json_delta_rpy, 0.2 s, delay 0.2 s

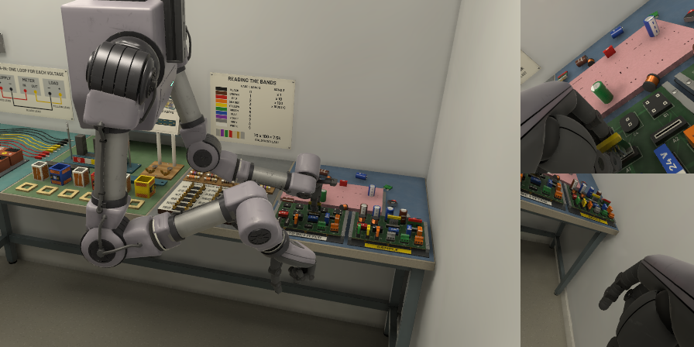R 369 -215 156, 1 0 -100, 82 58 1, 27, tips 15 18 124, 23 75 126, 5 43 74, -11 40 66, -27 37 59. L 494 359 39, 3 3 -100, -24 -97 -4, 3, tips 15 -38 124, 21 -56 126, 5 -56 125, -12 -43 56, -28 -40 51. Base. Camera 277 -1120 844, 2 91 -42, 100 -1 3

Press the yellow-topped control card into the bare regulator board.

{"left": {"position": {"x": -2.1, "y": -1.2, "z": -5.3}, "grip": 0.00}}
